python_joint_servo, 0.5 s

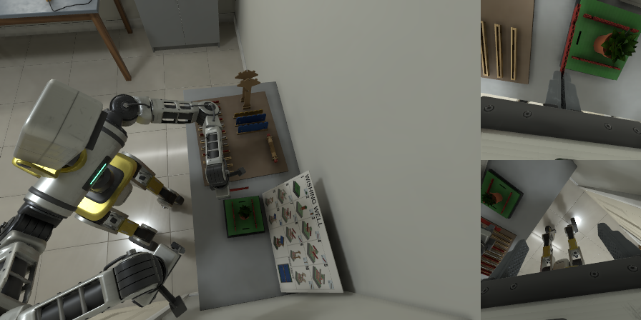R joints 132 28 -106 80 -55 101 -125, 450 -143 449, 0 0 -100, -10 -100 0, 110. L joints 60 40 -61 107 61 -105 91, 450 186 160, 12 9 -99, 56 -83 0, 3. Torso joints 460. Base. Camera 584 -62 1123, -13 38 -92, 91 42 4
right.servo_j([2.298, 0.492, -1.852, 1.393, -0.969, 1.770, -2.177])
right.gripper.move(0.110)
left.servo_j([1.046, 0.692, -1.065, 1.866, 1.067, -1.827, 1.582])
left.gripper.move(0.003)
torso.move(0.460)
base.move(0.000, 0.000, 0.000)

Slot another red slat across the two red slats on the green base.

right.servo_j([2.299, 0.492, -1.851, 1.392, -0.968, 1.771, -2.177])
left.servo_j([1.272, 0.354, -1.162, 1.388, 1.075, -1.794, 1.480])
left.gripper.move(0.000)
